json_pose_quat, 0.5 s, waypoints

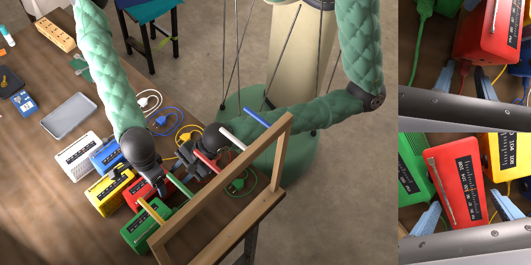R 690 271 827, 0 0 -100, 15 -99 0, 88. L 614 276 773, 61 -21 -76, 14 -92 36, 36. Camera 808 832 1901, -25 -48 -84, -83 56 -7
{"right": {"position": [0.690, 0.271, 0.827], "rotation": [0.000, 0.997, 0.076, -0.002], "gripper": 0.088}, "left": {"position": [0.614, 0.276, 0.773], "rotation": [0.152, 0.931, 0.123, 0.309], "gripper": 0.036}}

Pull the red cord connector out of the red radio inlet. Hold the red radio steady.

{"right": {"position": [0.689, 0.272, 0.827], "gripper": 0.055}, "left": {"position": [0.613, 0.276, 0.773], "rotation": [0.151, 0.930, 0.126, 0.309], "gripper": 0.000}}
